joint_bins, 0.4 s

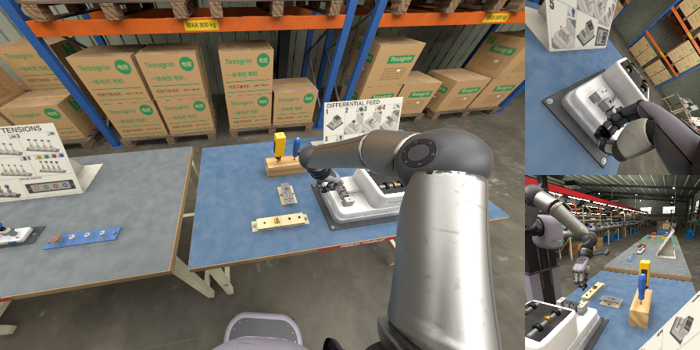R joints 126 14 23 88 -76 -67 130, 547 -210 134, -1 1 -100, 20 -98 -1, 13, tips 13 25 104, 20 51 105, 5 50 105, -9 36 47. Torso joints 781. Base. Camera 130 3 653, 67 3 -74, 5 -100 0

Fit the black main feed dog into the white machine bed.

117 144 120 100 123 136 100 0 128 128 128 128 128 128 128 128 128 128 128 128 129 128 128 128
